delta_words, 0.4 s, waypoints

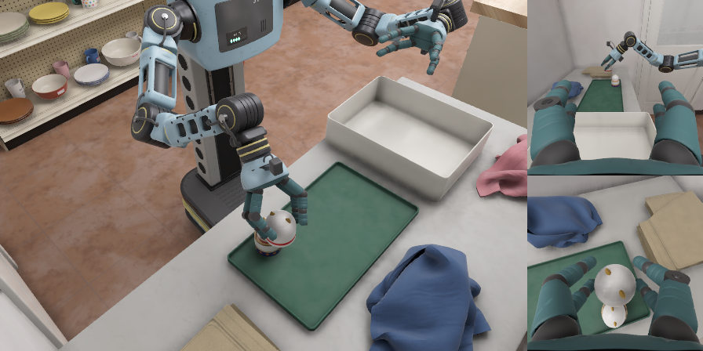R 20 633 474, 34 71 -61, -87 0 -49, 48, tips 19 -32 131, 19 32 131, -19 35 131, -19 -35 131. L 325 535 896, -68 7 -73, -73 3 68, 112, tips 19 66 131, 19 -66 131, -19 -66 131, -19 66 131. Camera 1589, -2 72 69, 100 2 0

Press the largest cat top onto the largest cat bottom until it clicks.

R left 14 down 14 away 29 tipaway 1 open 1t500500500i500500501m500486498r500514498 L right 0 tipaway 0
